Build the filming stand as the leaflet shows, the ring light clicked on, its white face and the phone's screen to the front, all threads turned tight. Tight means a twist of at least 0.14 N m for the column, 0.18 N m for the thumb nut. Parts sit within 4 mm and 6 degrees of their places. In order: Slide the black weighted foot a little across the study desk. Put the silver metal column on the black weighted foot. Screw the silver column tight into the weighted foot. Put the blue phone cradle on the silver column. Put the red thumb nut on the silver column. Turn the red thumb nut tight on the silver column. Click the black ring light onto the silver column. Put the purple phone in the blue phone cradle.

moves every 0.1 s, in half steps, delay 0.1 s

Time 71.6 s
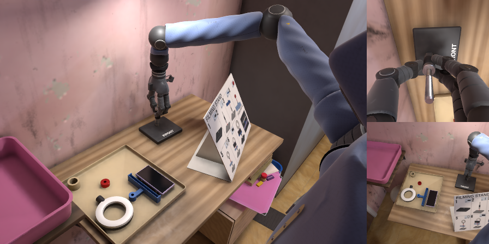C536 R484688527500600501549501413012t500481677i515516678m485515678e588574509

R502496493500600500500
R502496493500600500500
R500496494500602500500e496524504
R500496494499602501500
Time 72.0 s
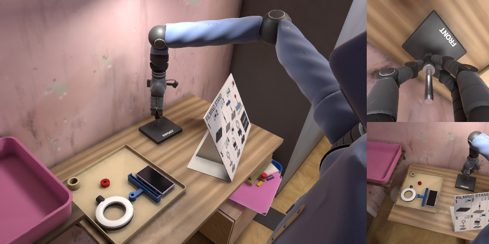C536 R484688527500600501478501402012t500481677i515516678m485515678e589578510

R499496493500602500500
R499496493500602500500
R499496493500602500500e494522503
R499496493499596501500e493498498
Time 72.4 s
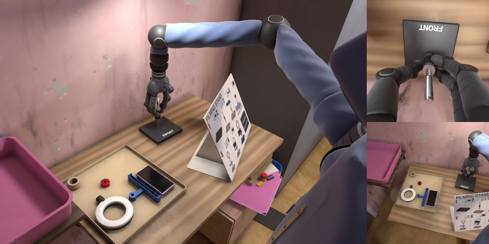C536 R484688527501600501418501443012t500481677i515516678m485515678e589583511

R499496493500584500500e489472491
R497496494500570500500e485456487
R497496494500556500500e486456486
R497496494501542501500e489474491
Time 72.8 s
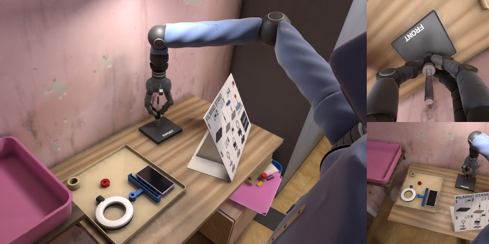C536 R485688527501600500400501496012t500481677i515515678m485515678e588575509

R497494494501532501500
R497496497500522500500i500488495m500486494
hold
hold
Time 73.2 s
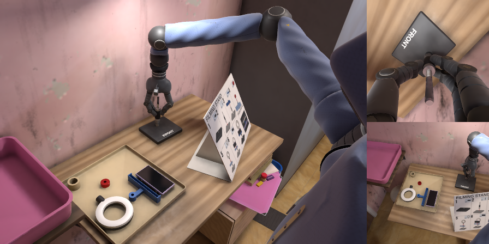C536 R484688527502600500401502516011t500481677i515513678m485517678e587574509

R497496497500504503500
R499496499500518503500e496496499
R499496499500532500500e487484493
R496494499500536500500t500521491i500490496m500484494
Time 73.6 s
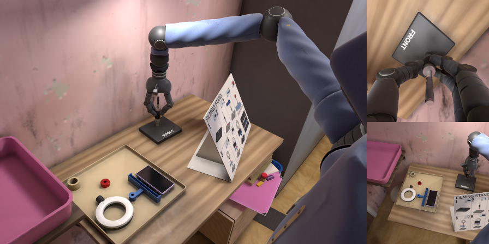C536 R485688526501600500403501524011t500481677i515513677m485517678e587572508

R497494500500530500500e493500498
Ri500493497
hold
R499494499501502501500
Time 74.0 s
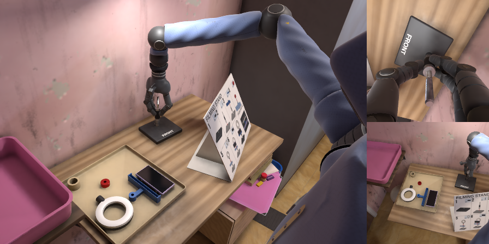C536 R484688526501600500408501539011t500482677i515512677m485518678e587572508

hold
hold
R499494499500496500500t500516493i500494497m500486495
R499494499500490500500t500505498i500498499m500495498
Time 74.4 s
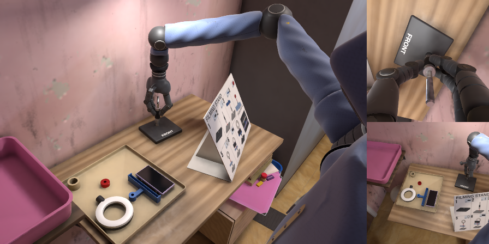C536 R484688527501600500408501540011t500482677i515512677m485518678e587572508

R499494499500486500500t500499500i500501500m500501500
R500490497500486500500t500498500i500502500m500502500
R500466497t500497500i500503500m500504500
R500436497t500496500i500504500m500504500
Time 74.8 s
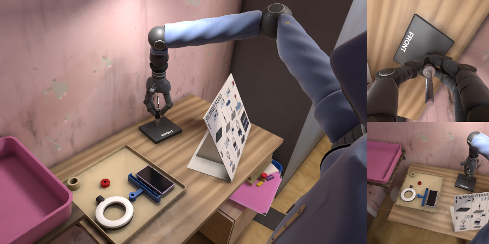C536 R484687527501600500405501532016t500479677i515514678m485521679e587570508

R501402496t500488499i500516499m500511499e503454486
R502382493501496501500t500487499i500517500m500511500e505442482
R498378477504486504500t500491500m500508500e520444483
R496392459510474510500e537446486
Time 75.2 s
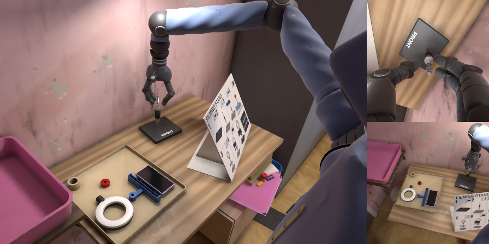C536 R484667526500600501404500529039t500468676i515529678m485530678e591559505

R497440436518458516500m500501500e554456492
R495488421525444520500e559478501
R494516411529438519500e554498506
R491522408529438516500e541506508
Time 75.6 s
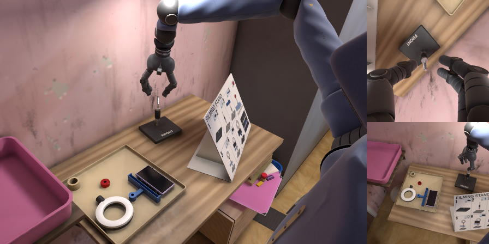C536 R483657515488599511401488502044t500466677i515532678m485532678e601552504

R490524407531438512500e525506506
R490524404532438510500e511504503
R492526402532436505500e496502501
R492526402531436500500e482500498
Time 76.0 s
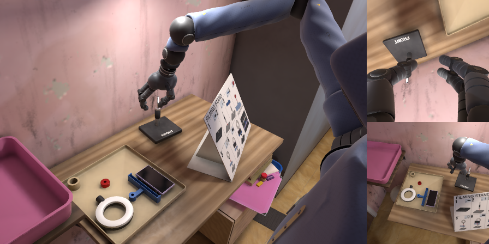C536 R481662497471593524412484455044t500466677i515533678m485532678e605551504

R492530402530436496500e468500495
R490532401528436492500e456500492
R489532399524436488500e446498488
R487534401520436480500
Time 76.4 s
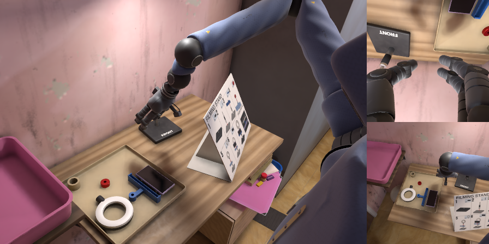C536 R478669474460587528447503415044t500466677i515533678m485532678e594549501

R487536401519436476500
R487538401516436473500e421500479
R487538404513436473500e423498475
R487538406510436473500e421500471
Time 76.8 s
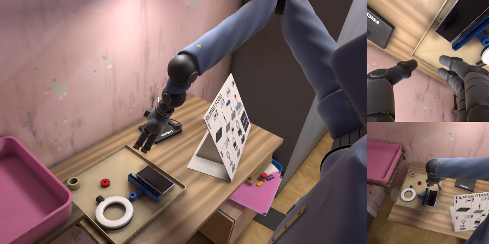C536 R476678454464591522493520402044t500466677i515533678m485532678e577547496

R487540406507434473500e420506469
R487540406507436473500e418508468
R487540409503436475500e421510465
R489538414502438476500e426516466
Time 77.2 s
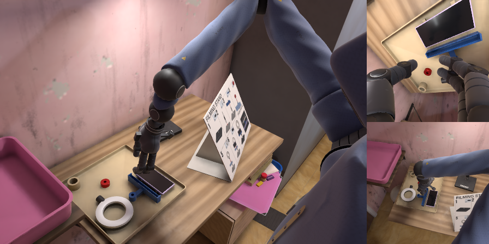C536 R473687434474596513542523412044t500466677i515533678m485532678e559547487

R491530431500450480500e441516474
R494520450499466487500
R495508474499482493500
hold
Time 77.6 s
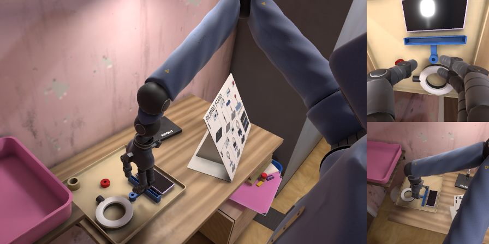C536 R472693422483598506569517429044t500466677i515533678m485532678e550549483

R500498497
hold
hold
hold
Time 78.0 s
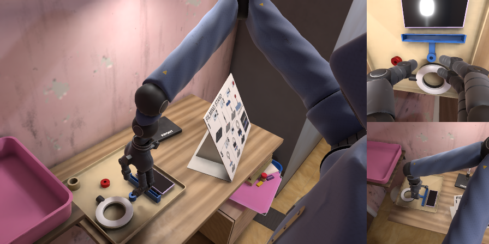C536 R471693421484599505571515431044t500466677i515533678m485532678e549549482

R501498499
hold
hold
hold
R499518499496498487500t500502499m500499499
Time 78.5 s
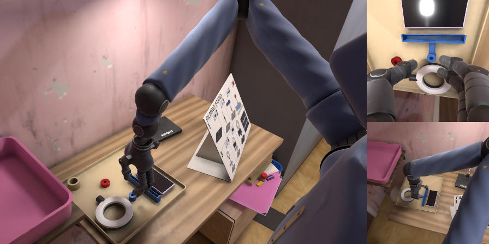C536 R472693421484599505571515431044t500466677i515533678m485532678e549549482

R496540501492498477500t500507498i500496499m500495498
R493554501493498476500t500504500i500497500m500497500
R496554499495500483500t500504499m500497500e461540491
R500546497497500491500t500510498i500492499m500492499
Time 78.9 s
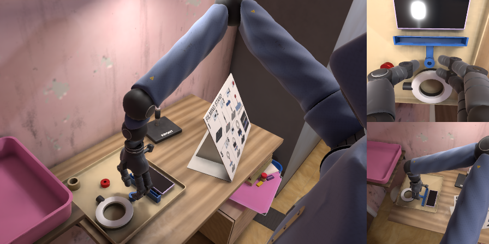C536 R471703422499600500573501432036t500471676i515530678m485529678e541557481

R501532499t500502500i500499500m500499500
R501516499t500497501
R500504497i500502501m500504501
hold
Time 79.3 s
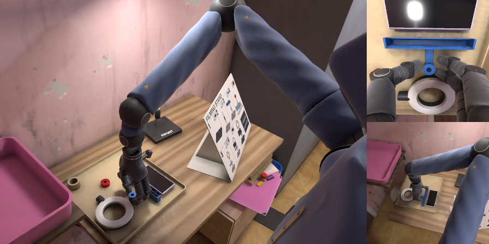C536 R471708422500600500573500432034t500471676i515528677m485527678e539560481

hold
Rt500504500i500497500m500496500
Ri500495500
Rt500504500
Rt500504500i500495500m500496500
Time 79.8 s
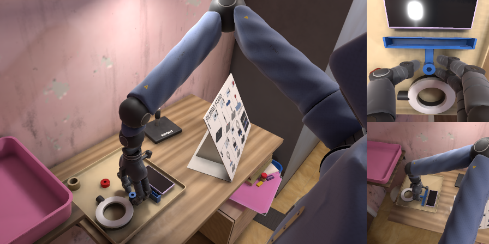C536 R471708422500600500573500432029t500474676i515525678m485525678e539560481

Rt500504500i500495500m500496500
Rt500504500i500495500m500496500
Rt500504500i500495500m500496500
Rt500499500i500495500m500501500
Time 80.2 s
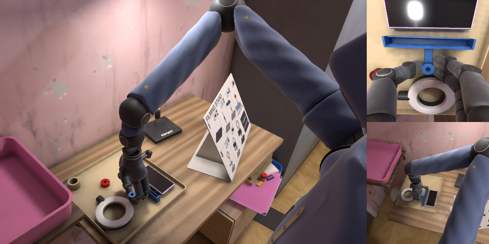C536 R471708422500600500573500432021t500477676i515520678m485522678e539560481

Rt500499500i500495500m500501500
Rt500504499i500498499m500497499
Rt500511497i500496498m500492498
Rt500515495i500494497m500489497
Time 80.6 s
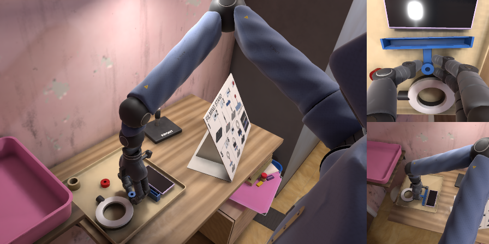C536 R471708422500600500573500432019t500478676i515517678m485522678e539560481

R500494497t500512495i500493497
R501470499t500512496i500491497m500489497
R501438501500502500500t500512496
R504408516500508500500m500488496e541446502
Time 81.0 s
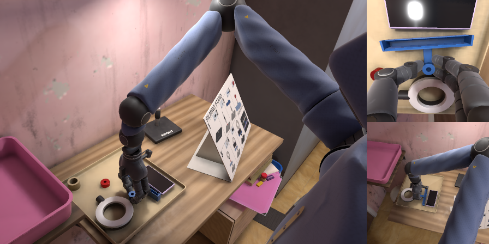C536 R471704422499600500573500432016t500480676i515517678m485521678e542556481

R507394535501518499500t500512495e556440509
R510406568501532499500t500513495i500490497m500487496e570456524
R513428596499544499500e577474534
R514440612499550499500i500490496
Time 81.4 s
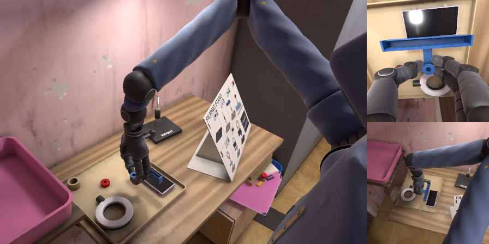C536 R473685433500600500561500420016t500480676i515517678m485521678e557546486

R515444613500550500500
R517448612501552499500
R515446611501552499500e563492522
R515448611501552499500e556492518
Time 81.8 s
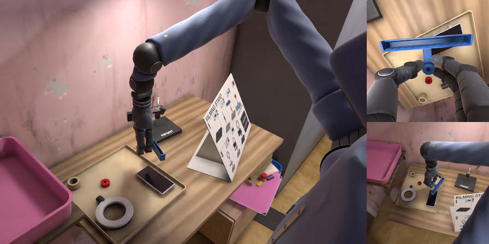C536 R476674457500600499527499404016t500480676i515516678m485521678e573544492

R517450615503552500500e553498518
R517456618503554500500e549504519
R518460616501554499500e541506516
R517460618501554499500e534506515
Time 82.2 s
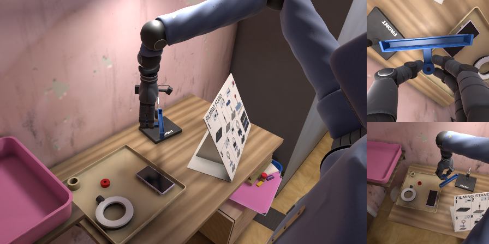C536 R479665482500600499489499401016t500480676i515516678m485521678e584544496

R517462618503554500500e528508512
R517462618503554500500e521510510
R517466618503554500500e514512509
R517470618503554500500e506514509
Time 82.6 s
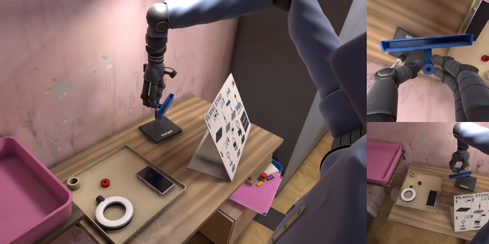C536 R483658507500600499451499413016t500480676i515516678m485521678e591545499

R517484606501550499500e498518510
R510510571501534499500e491524511
R504534533503516500500e490528513
R500530506
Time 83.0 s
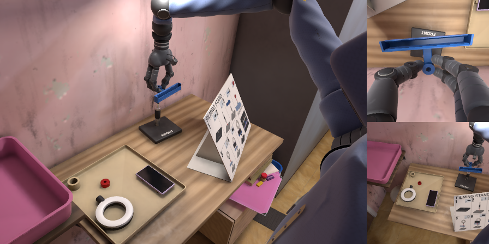C536 R486656526500600499428499430016t500480676i515516678m485521678e591547500

R500508497503500500500
hold
hold
hold
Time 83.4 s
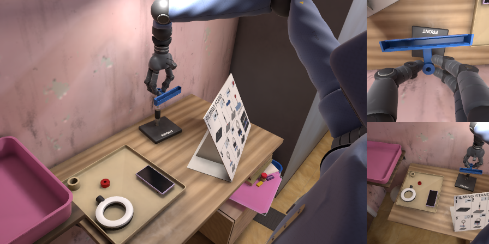C536 R486660527500600500427500432016t500480676i515516678m485521678e591549501

hold
R499502496499508501500
R497506497497514503500
R497512497499514501500
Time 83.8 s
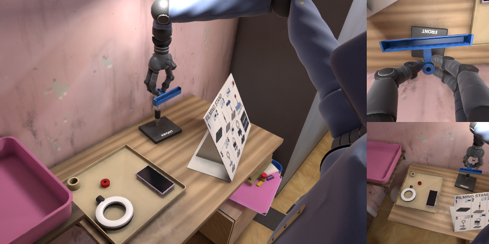C536 R485661527499600499424499435016t500480676i515516678m485521678e591551502

R499516499500510503500
R499524496
R500532497500502500500
R500546497
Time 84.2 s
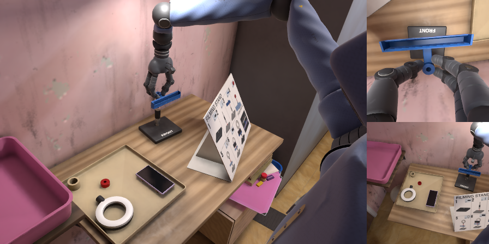C536 R485667527498600499421498439016t500480676i515516678m485521678e591554503

R500556497
R500552497e493530510
R501538496e494522506
R501518496
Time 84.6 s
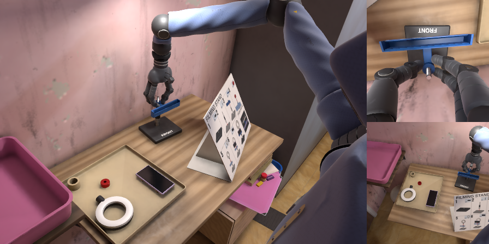C536 R485678527499600499421498439016t500480676i515516678m485521678e590560505

R501504496
Ri500492497m500487495
R500498497
Rt500510497i500494498m500490497
Rt500503499i500498499m500497499
Rt500499500i500501500m500501500
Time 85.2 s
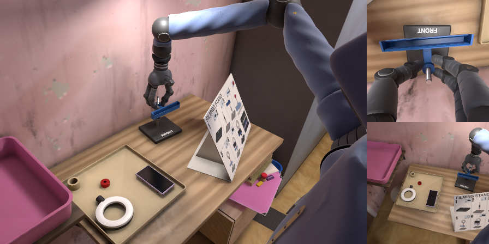C536 R485678527498600499421498439017t500479676i515517678m485522678e590560505

Rt500498500i500502500m500502500
Rt500497500i500503500m500503500
Rt500496500i500504500m500504500
Rt500487500i500514500m500512500
Rt500486500i500516500m500512500
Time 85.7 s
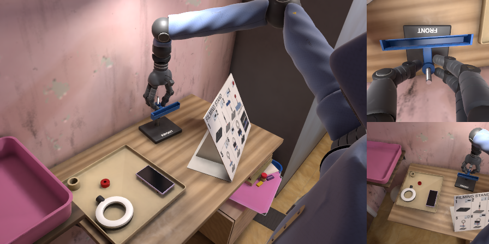C536 R485679527498600499421498439025t500476677i515520678m485525678e590560505

Rt500489500m500509500
hold
hold
hold
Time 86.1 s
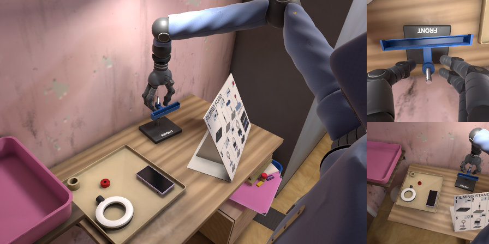C536 R485679527498600499421498439050t500463677i515535678m485536678e590560505

R500492497
R500468497
R500438494501500501500
R497406489504496504500e513458487
R495394474507490507500e520448483
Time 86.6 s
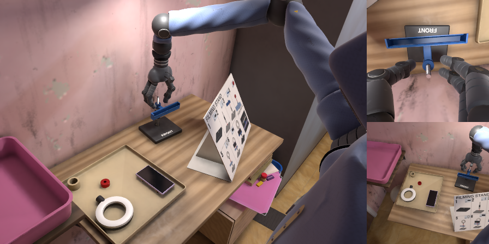C536 R485673527498600499421498439050t500463677i515535678m485536678e591558504

R480414445518474516500
R466452413531458523500
R459480395538450525500e537484498
R455496388539446523500e518486496
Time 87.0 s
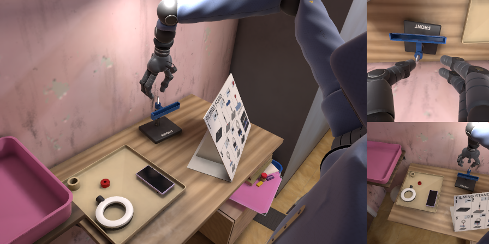C536 R480656514484598514436500423050t500463677i515535678m485536678e600547501

R452510385538446519500e497516508
R451524383537446515500e476532512
R454542389530448508500e455528505
R455552393523450500500e439518495
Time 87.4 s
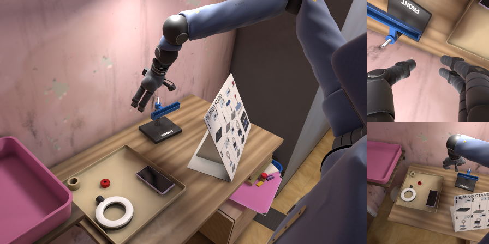C536 R469659492464589529469518407050t500463677i515535678m485536678e595549501

R456558398517452495500e427518490
R453564400511452489500e418520488
R455564402507454482500e408520480
R455562402506452477500e400518472
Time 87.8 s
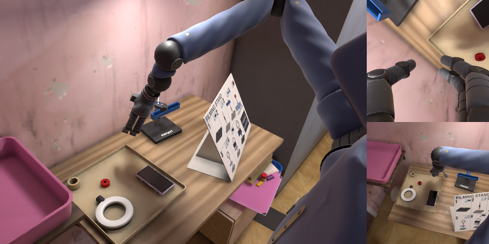C536 R459672471460588526504530405050t500463677i515535678m485536678e576551497

R453558400503452475500e396520465
R452556399500450472500e395518457
R453554400499450470500e395520452
R455548405498452472500e397522449
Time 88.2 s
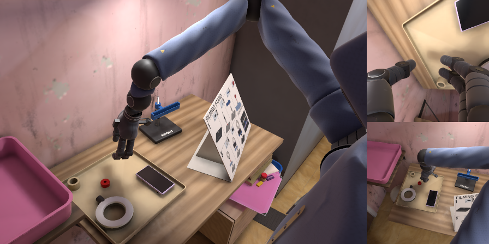C536 R450686450470594515543527414050t500463677i515536678m485536678e553554487

R464538423496462479500e420522458
R474524444496472484500
R488512470497484491500
hold
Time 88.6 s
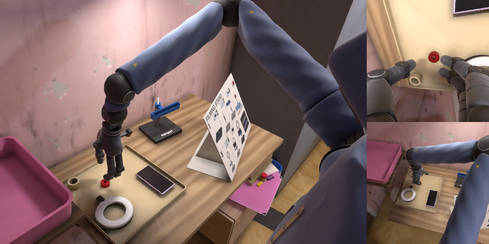C536 R443693435482598507567517427050t500463677i515536678m485536678e540556480

hold
hold
R497516500495500489500t500504500i500496500m500496500
R493536501490500476500t500504499i500498500m500497499
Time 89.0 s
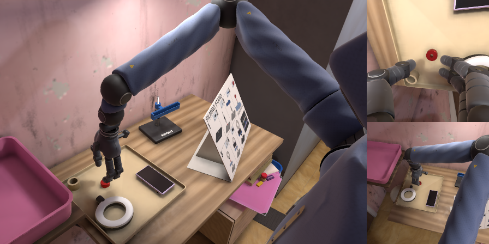C536 R443694435483598506568516428050t500463677i515535678m485536678e539557479

R492552500491502473500t500503500i500497500m500497500
R496554499495502480500t500504499i500497500m500496499
R501546499497500489500t500509498i500493499m500493499
R501534499t500502500i500498500m500498500e483522494
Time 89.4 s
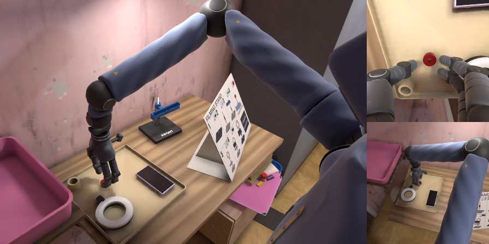C536 R442703435498600500568501427043t500467676i515532678m485532678e531564476

R501516499t500498501i500501501m500502501e492512497
Ri500503501
R500498497
Rm500501500
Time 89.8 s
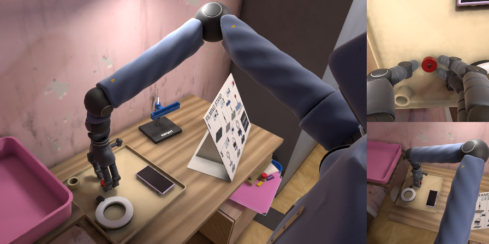C536 R442708435500600499569500427041t500468677i515531678m485532678e529567475

Rt500504500i500495500m500495500
Rt500505500m500494500
Rt500505500i500494500
Rt500505500i500494500m500494500
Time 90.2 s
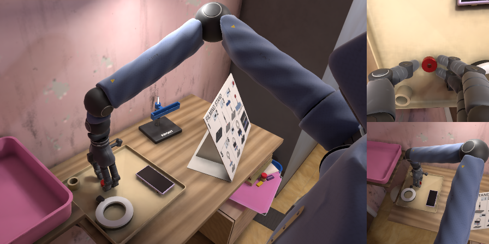C536 R442708435500600500569500427033t500472677i515527678m485527678e529567475

Rt500505500i500494500m500494500
Rt500505500i500494500m500494500
Rt500501500i500494500m500498500
Rt500503499i500497499m500497499
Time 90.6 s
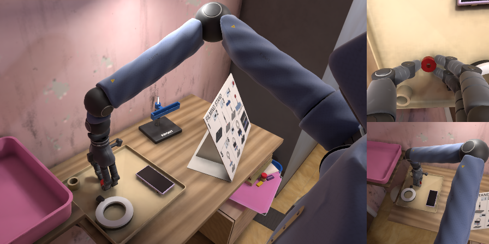C536 R442708435500600500569500427025t500475677i515522679m485523679e529567475

Rt500509496i500494497m500493497
Rt500515494i500491496m500489496
R500494497t500515494i500490496m500489496
R500470497i500489496
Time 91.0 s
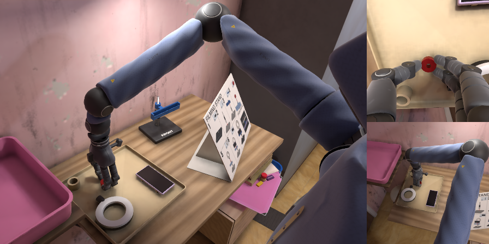C536 R442708435500600500569500427023t500476676i515522678m485522678e529567475

R503440500500498500500m500489496
R513412513501492501500
R522396529501482504500e554432512
R540408553501468504500e573432524
